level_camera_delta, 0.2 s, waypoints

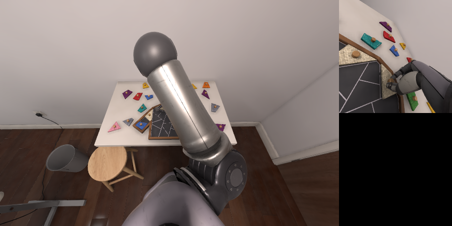R -41 567 445, 0 100 0, -45 0 89, 3, tips 13 28 105, 13 50 106, 6 37 56, -8 35 50. Base. Head -40 55. Camera 602, 0 82 57, 100 0 0

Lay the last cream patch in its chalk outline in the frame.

R499506500500500500497t500507498i501493498m500500500r500500500 B500500500 E501500
